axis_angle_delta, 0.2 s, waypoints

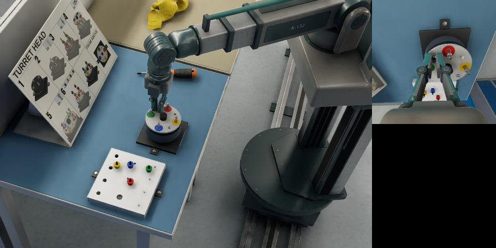R 608 179 888, 0 0 -100, -91 42 0, 7. Camera 724 1187 2065, -13 -62 -78, -99 12 7

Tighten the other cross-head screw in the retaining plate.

position: 0.0 0.0 0.0; rotation: 0.00 0.00 -1.00 33.0; gripper: 0.0
